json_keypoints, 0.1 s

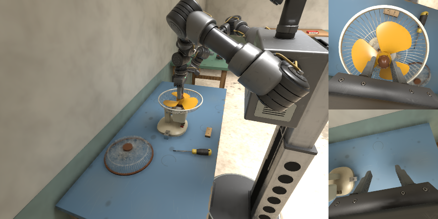R 520 -384 213, 54 5 -84, 9 -100 -1, 66. L 457 -66 241, 0 0 -100, -3 100 0, 42. Base. Camera 206 800 728, 32 -77 -55, -93 -36 -3
{"right": {"points": [455.4, -390.2, 314.1, 516.7, -341.3, 213.7, 524.1, -426.6, 213.2]}, "left": {"points": [457.6, -65.9, 360.5, 456.4, -34.8, 240.5, 458.1, -96.8, 240.5]}, "base": [0.0, 0.0, 0.000]}

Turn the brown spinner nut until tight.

{"right": {"points": [455.5, -390.1, 314.2, 516.7, -341.1, 213.8, 524.2, -426.5, 213.3]}, "left": {"points": [458.1, -65.3, 360.3, 453.7, -34.4, 240.4, 461.9, -95.8, 240.3]}, "base": [0.1, 0.0, 0.000]}
